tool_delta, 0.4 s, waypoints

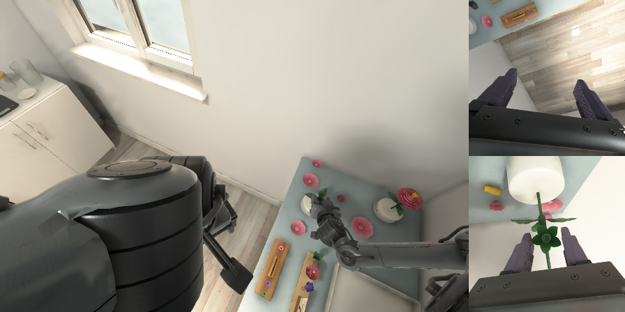R 357 815 330, 22 59 78, -96 0 27, 47. L -56 392 81, 0 100 0, -85 0 -53, 94. Base. Camera 1755, 0 83 56, 100 0 0

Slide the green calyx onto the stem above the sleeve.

R487501484503492524498 L500500500 B500500500
